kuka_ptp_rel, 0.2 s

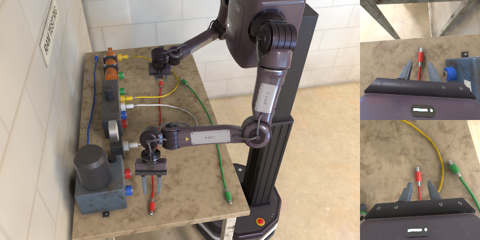R joints -7 30 -22 100 27 -97 98, 376 -349 72, -7 -43 -90, -98 18 0, 40. L joints 10 23 -20 83 5 -88 93, 501 341 72, 8 42 -90, 99 -17 1, 40. Torso joints 929. Base. Camera 513 1066 1088, -12 -72 -68, -99 17 -1

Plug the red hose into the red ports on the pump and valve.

R: PTP_REL {A1 -0.32, A2 -0.67, A3 0.83, A4 -0.78, A5 -0.08, A6 0.99, A7 -0.66}
L: PTP_REL {A1 0.17, A2 -0.13, A3 -0.08, A4 -1.00, A5 0.03, A6 0.81, A7 -0.01}
